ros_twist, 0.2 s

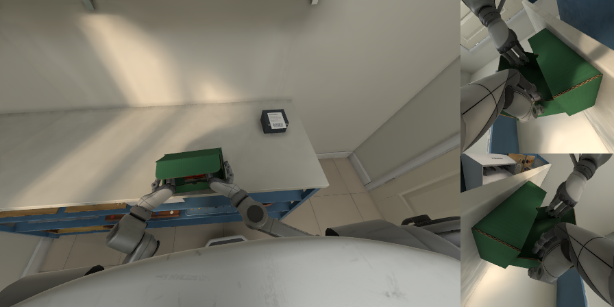R 443 -11 925, 99 -9 -7, 9 99 10, 32, tips 14 24 134, 25 73 135, 7 73 135, -11 73 132. L 441 202 924, 99 10 -7, -10 99 -9, 0, tips 17 -42 133, 26 -56 135, 6 -56 135, -12 -56 131. Base. Head -8 56. Camera 121 -9 1478, 55 -8 -83, -14 -99 0

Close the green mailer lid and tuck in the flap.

right_twist: {linear: {x: 0.000, y: 0.000, z: 0.000}, angular: {x: 0.00, y: 0.00, z: 0.00}}
right_gripper: {position: 0.031}
right_thumb: {thumb_x: 0.002, thumb_y: 0.007, thumb_z: 0.000}
right_index: {index_x: 0.000, index_y: 0.000, index_z: 0.000}
right_middle: {middle_x: 0.000, middle_y: 0.000, middle_z: 0.000}
right_ring: {ring_x: 0.000, ring_y: 0.000, ring_z: 0.000}
left_twist: {linear: {x: 0.000, y: 0.000, z: 0.000}, angular: {x: 0.00, y: 0.00, z: 0.00}}
left_gripper: {position: 0.000}
left_thumb: {thumb_x: 0.000, thumb_y: 0.000, thumb_z: 0.000}
left_index: {index_x: 0.000, index_y: 0.000, index_z: 0.000}
left_middle: {middle_x: 0.000, middle_y: 0.000, middle_z: 0.000}
left_ring: {ring_x: 0.000, ring_y: 0.000, ring_z: 0.000}
cmd_vel: {linear: {x: 0.000, y: 0.000}, angular: {z: 0.00}}
head: {pan: 0.00, tilt: 0.00}
